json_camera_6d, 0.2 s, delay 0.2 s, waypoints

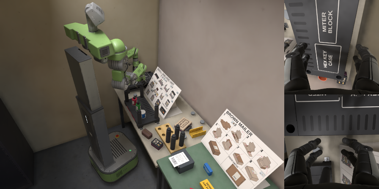R -23 -106 2056, -8 57 82, 93 -25 27, 55, tips 18 -35 147, 18 36 146, -18 35 146, -18 -35 146. L -56 -237 2192, 9 87 48, -35 -43 83, 126, tips 18 72 147, 18 -72 147, -18 -72 147, -18 72 147. Base. Camera 2022, -3 -78 -62
{"right": {"position": [-0.023, -0.106, 2.056], "rotation": [-0.356, -0.782, 0.512, 0.931, -0.249, 0.267], "gripper": 0.055, "thumb": [0.018, -0.035, 0.147], "index": [0.018, 0.036, 0.146], "middle": [-0.018, 0.035, 0.146], "ring": [-0.018, -0.035, 0.146]}, "left": {"position": [-0.056, -0.237, 2.192], "rotation": [-0.933, 0.242, -0.265, -0.348, -0.429, 0.833], "gripper": 0.126, "thumb": [0.018, 0.072, 0.147], "index": [0.018, -0.072, 0.147], "middle": [-0.018, -0.072, 0.147], "ring": [-0.018, 0.072, 0.147]}, "base": [0.000, 0.000, 0.000]}

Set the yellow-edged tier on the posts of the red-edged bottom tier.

{"right": {"position": [-0.022, -0.083, 2.075], "rotation": [-0.371, -0.778, 0.507, 0.925, -0.261, 0.277], "gripper": 0.054, "thumb": [0.018, -0.035, 0.147], "index": [0.018, 0.036, 0.146], "middle": [-0.018, 0.035, 0.146], "ring": [-0.018, -0.036, 0.146]}, "left": {"position": [-0.056, -0.214, 2.212], "rotation": [-0.933, 0.241, -0.266, -0.348, -0.429, 0.834], "gripper": 0.126, "thumb": [0.018, 0.072, 0.147], "index": [0.018, -0.072, 0.146], "middle": [-0.018, -0.072, 0.146], "ring": [-0.018, 0.072, 0.146]}, "base": [0.000, 0.000, 0.000]}
